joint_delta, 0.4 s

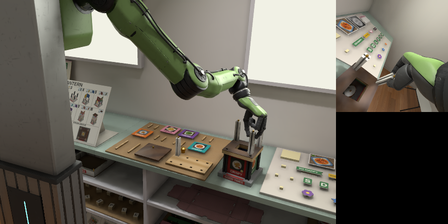R joints 12 39 70 -97 84, 376 -563 212, -22 3 -97, -20 -98 1, 5, tips 15 33 124, 15 63 125, 7 44 67, -10 41 60. Torso joints 893. Base. Camera -700 -676 685, 86 36 -35, 39 -92 1

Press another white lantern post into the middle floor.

R501498495502507495t501504499i501496500m500500500r500500500 B500500500
